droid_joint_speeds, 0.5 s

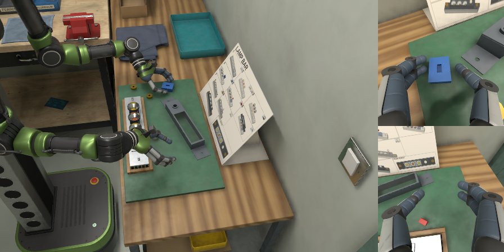R joints 19 -16 113 58 -68 46, 534 -253 133, 82 -6 -57, -7 -100 0, 65, tips 0 -42 146, 12 40 147, -12 41 147. L joints 15 0 84 57 -81 15, 589 199 37, 78 -26 -57, -43 -88 -18, 56, tips 0 37 145, 12 -36 146, -12 -36 147. Torso joints 702. Base. Camera 446 -962 1058, 14 65 -74, 98 -18 3

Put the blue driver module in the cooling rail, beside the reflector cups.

[0.00, 0.00, 0.00, 0.00, 0.00, 0.00, 0.48, 0.000, 0.000, 0.000, 0.000, 0.000, 0.000, 0.000, 0.000, 0.000, 0.00, 0.00, 0.00, 0.00, 0.00, 0.00, 0.74, 0.000, -0.025, 0.000, 0.000, 0.025, 0.000, 0.000, 0.024, -0.001, 0.000, 0.000, 0.000, 0.000]
